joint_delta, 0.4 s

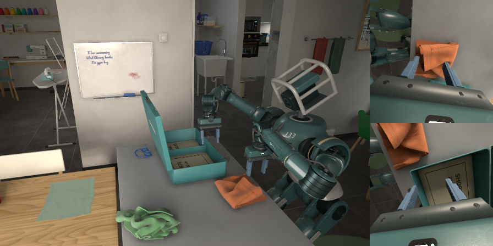R joints 125 46 -105 105 -60 86 -32, 421 -162 974, 1 17 -98, 100 -2 1, 70. L joints 104 42 -77 128 112 -96 -1, 308 112 939, -1 -8 -100, 100 0 -1, 60. Torso joints 247. Base. Camera 861 991 1550, -24 -90 -36, -97 26 0

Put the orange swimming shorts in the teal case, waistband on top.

R501499501499501501500500 L506514487456493490442500 T499 B500500500
